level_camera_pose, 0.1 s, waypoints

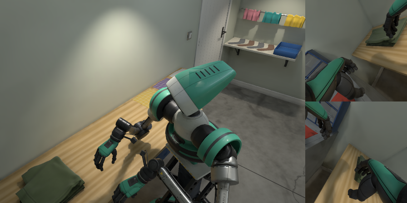R -221 892 750, -11 99 -11, -69 -15 -71, 57, tips 15 11 124, 21 83 125, 4 83 125, -12 83 122, -28 85 109. L -112 895 572, -17 98 -7, 91 18 37, 58, tips 15 -10 124, 21 -83 125, 4 -83 125, -12 -83 122, -28 -85 109. Base. Camera 1924, 1 56 83, 100 -1 0
R445723438489599489431485429057t500500500i500500500m500500500r500500500l500500500 L472724393483598493591518537058t500500500i500500500m500500500r500500500l500500500 B500500500

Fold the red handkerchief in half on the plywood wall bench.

R457724428493600494430491430057m500501500 L484725382490599495593511536058
